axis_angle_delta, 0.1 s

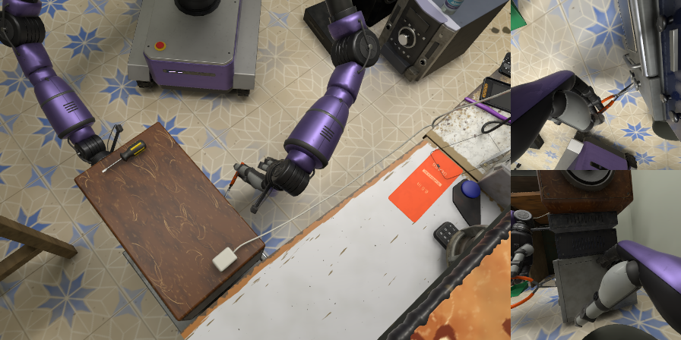R 912 -21 195, 18 85 -49, 84 13 53, 168, tips 26 -19 216, 36 184 218, 7 183 219, -22 184 213, -49 181 180. L 783 262 241, -50 -73 -46, -3 -52 85, 6, tips 27 -66 217, 41 -98 219, 11 -97 219, -18 -75 98, -39 -73 89. Camera 1284 297 1509, -37 1 -93, -7 100 4

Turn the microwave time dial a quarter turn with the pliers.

right position: 0.4 0.5 0.2; rotation: -0.36 0.82 0.45 1.7; thumb: 0.0 0.0 0.0; index: 0.0 1.1 -0.4; middle: -0.2 0.9 -0.1; ring: 0.0 0.0 0.0; little: 0.0 0.0 0.0
left position: -0.1 -0.7 -0.5; rotation: 0.68 -0.73 0.00 6.8; gripper: 0.0; thumb: 0.4 -3.1 -1.1; index: -0.2 1.5 -0.6; middle: -0.1 1.5 -0.7; ring: 0.0 0.0 0.0; little: 0.1 0.0 0.0
